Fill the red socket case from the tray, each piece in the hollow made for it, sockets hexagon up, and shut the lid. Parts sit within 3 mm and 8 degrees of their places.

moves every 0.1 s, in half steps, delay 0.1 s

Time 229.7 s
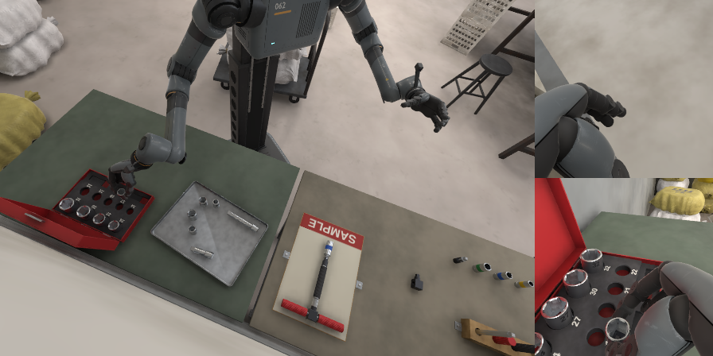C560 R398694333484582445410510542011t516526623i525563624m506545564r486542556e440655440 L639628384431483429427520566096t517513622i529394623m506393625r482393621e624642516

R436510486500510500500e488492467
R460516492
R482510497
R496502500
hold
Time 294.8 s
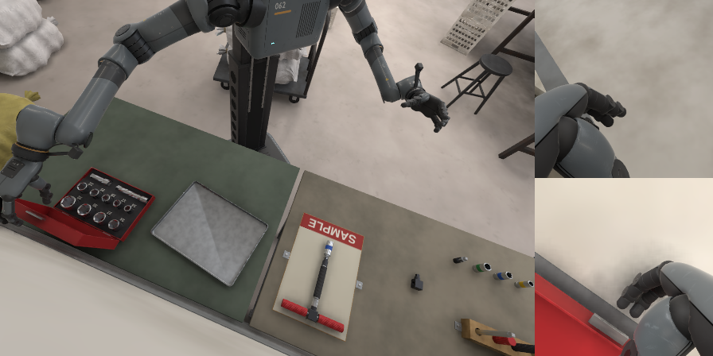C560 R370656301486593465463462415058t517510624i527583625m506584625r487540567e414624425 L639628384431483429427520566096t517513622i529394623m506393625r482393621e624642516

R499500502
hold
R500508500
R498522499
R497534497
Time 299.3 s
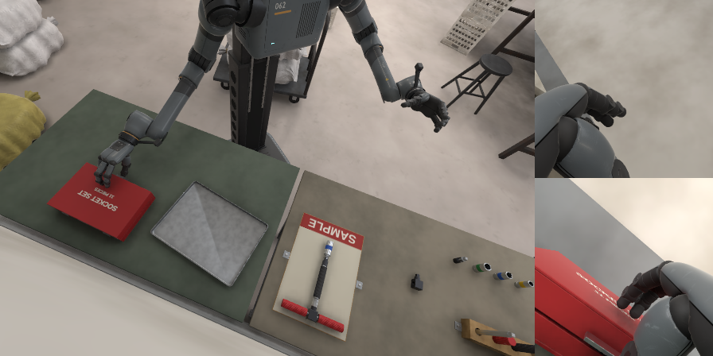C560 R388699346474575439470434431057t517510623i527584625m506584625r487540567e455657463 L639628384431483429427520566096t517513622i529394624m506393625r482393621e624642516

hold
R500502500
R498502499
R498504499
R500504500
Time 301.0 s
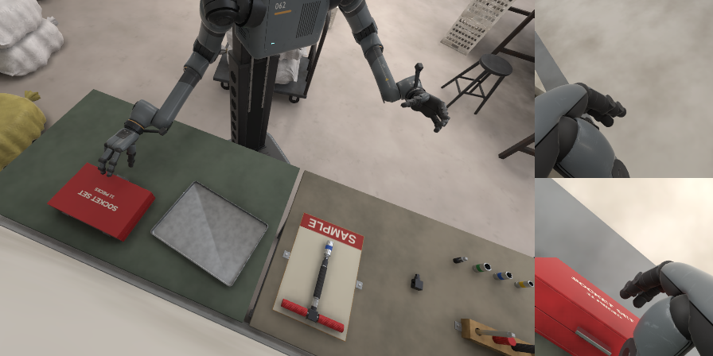C560 R392692357474575439470434432096t517490623i529601625m506604625r487540567e459652475 L639628384431483429427520566096t517513622i529394624m506393625r482393621e624642516

R493408512500502500500t500499500
R494420508
R496438505
R497458503
R497482501
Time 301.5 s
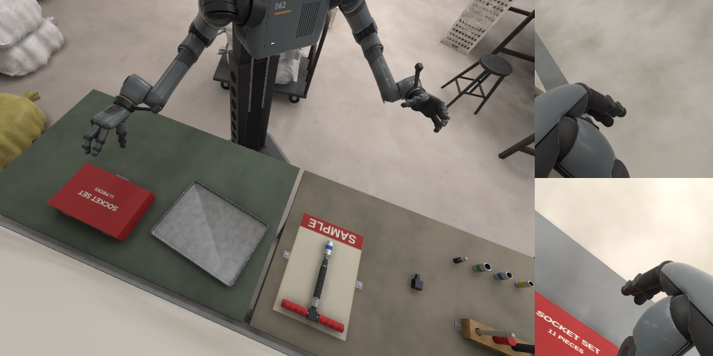C560 R391669361474575439470434432096t517487622i529605624m506607625r487540567e454642485 L639628384431483429427520566096t517513622i529394624m506393625r482393621e624642516

hold
hold
hold
hold
hold
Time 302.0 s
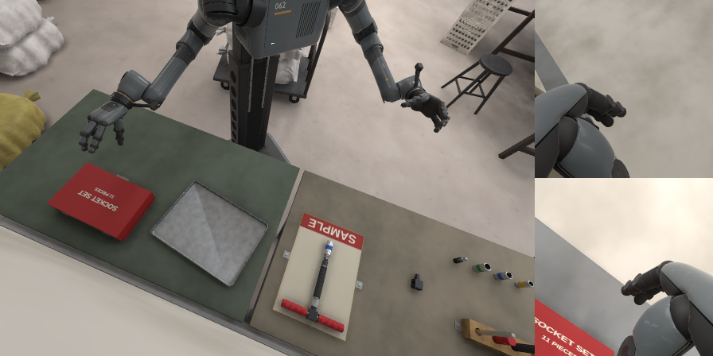C560 R391668361474575439470434432096t517487622i529605624m506607625r487540567e453642485 L639628384431483429427520566096t517513622i529394624m506393625r482393621e624642516

hold
hold
hold
hold
hold
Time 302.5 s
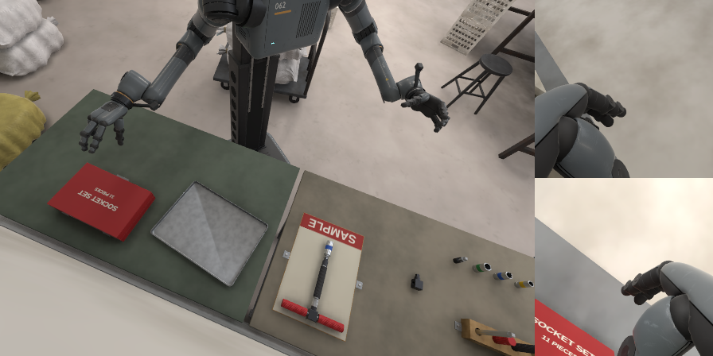C560 R391668361474575439470434432096t517487622i529605624m506607625r487540567e453642485 L639628384431483429427520566096t517513622i529394623m506393625r482393621e624642516

done
